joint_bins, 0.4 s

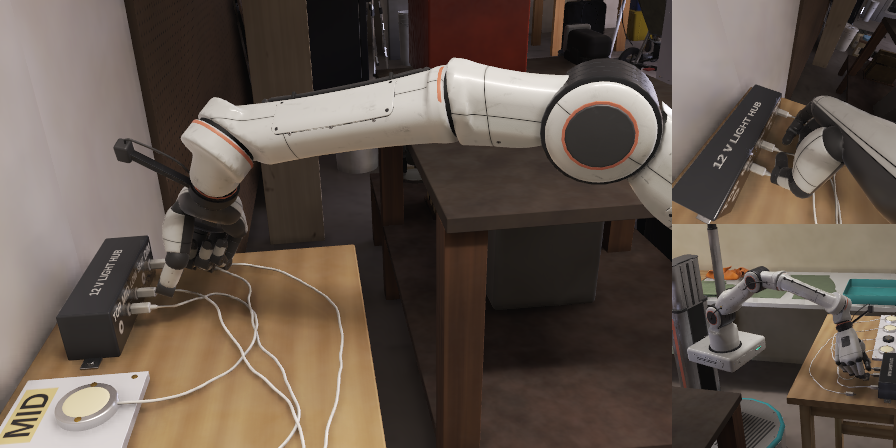R joints 7 45 56 -37 59 69, 894 -129 30, 34 28 -90, 30 -94 -18, 8, tips 25 45 155, 25 85 156, 9 64 92, -14 58 83, -32 59 74. Torso joints 392. Camera 430 604 503, 24 -87 -42, -97 -24 -6

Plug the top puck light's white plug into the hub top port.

142 113 148 124 114 123 19 127 128 128 128 128 128 128 128 133 128 128 131 129 126 133 128
